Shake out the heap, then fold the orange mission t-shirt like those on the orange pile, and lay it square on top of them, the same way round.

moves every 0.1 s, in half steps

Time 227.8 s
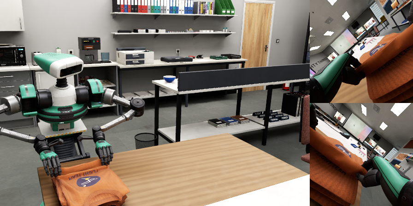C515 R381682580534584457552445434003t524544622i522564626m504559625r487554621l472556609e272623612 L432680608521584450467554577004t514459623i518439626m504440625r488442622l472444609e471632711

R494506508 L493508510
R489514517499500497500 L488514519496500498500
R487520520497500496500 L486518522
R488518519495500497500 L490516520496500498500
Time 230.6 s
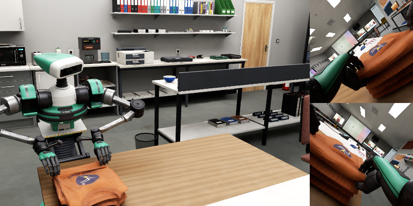C515 R378684585535582455551443436037t514519624i521571625m504571625r487572621l472574609e270625614 L429682613523582448468557576038t515481624i521427625m504427625r488427622l472425610e471635713

R500496500t501489500i500507500m500507500r500507500l500507500 L500494500t500505500i500494500m500494500r500494500l500494500
R500496500t501493500i500504500m500504500r500503500l500504500 Lt500502500i500498500m500497500r500498500l500498500
Rt501490500i500507500m500506500r500506500l501506500 L500494500t500505500i500494500m500494500r500494500l500494500
R500496500t501491500l500505500
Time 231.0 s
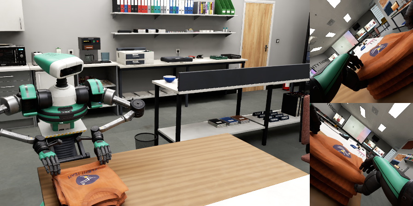C515 R378683585535582455551443436051t515512624i521578625m504578625r487578621l472581609e269625614 L429681613523582448468557576048t515485624i521422625m504421625r487421622l472419610e471634713

Rm500503500l500503500
R498500504 L499498502
R492500516t500497500 L493498514
R484500530 L485498528
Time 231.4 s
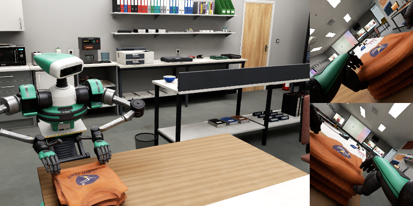C515 R377683585535582455551443436058t515508624i521581625m504581625r487581621l472584609e269625614 L429681614523582448468557576054t514487624i521419625m504418625r487418622l472416610e472634714

R481500537502500501500t500498500 L478498538e502500510
R481496537t500504501 L479496536502500501500e503496508
R488496523502500501500t500506501 L488496523
hold
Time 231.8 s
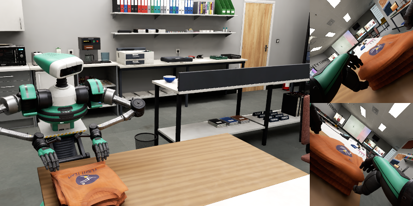C515 R374682592535583456551444435057t515509625i521581625m504581625r487581621l472584609e265625616 L425680620522583448468556576054t514487624i521419625m504418625r487418622l472416610e472634716

R500500500
L500500500
hold
B497500500
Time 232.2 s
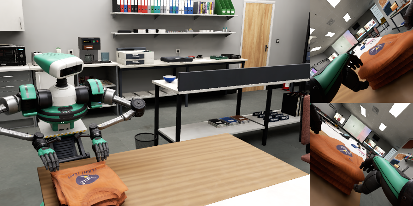C515 R374682592535583456551444435055t515512625i521581625m504581625r487581621l472584609e265625616 L425680620522583448468556576054t514487624i521419625m504418625r487418622l472416610e472634716

B486500500
B469500500
B454500499
B444500499
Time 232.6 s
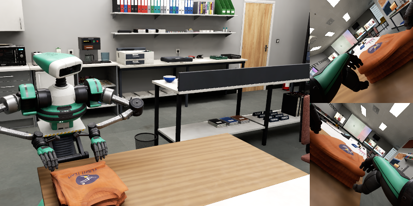C515 R369683600534583456551444434055t515512625i521581625m504581625r487581621l472584609e260625626 L421681628522583449468556577054t514487624i521419625m504418625r487418622l472416610e467634725

B443500499
B448500499
B461500499
B478500500
